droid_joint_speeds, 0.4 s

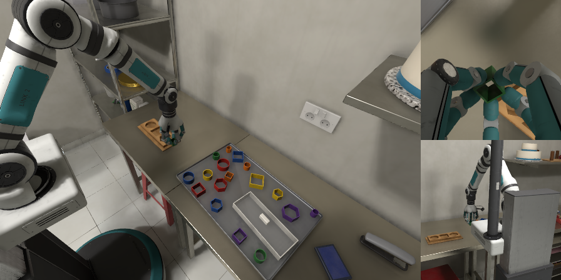R joints -8 35 108 -1 38 -78, 568 66 923, 0 -1 -100, 8 100 -1, 25, tips 0 -21 146, 19 -6 145, 12 16 146, -12 16 146, -19 -6 146. Torso joints 737. Base. Camera 230 -568 1595, 49 53 -69, 76 -65 3

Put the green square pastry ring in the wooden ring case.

[-0.44, 0.15, -0.29, 0.01, 0.13, 0.30, 0.94, 0.000, -0.002, 0.001, 0.000, 0.000, 0.000, 0.001, 0.003, 0.000, 0.000, 0.000, 0.000, 0.000, 0.000, 0.000, 0.000, 0.000, 0.000, 0.000]
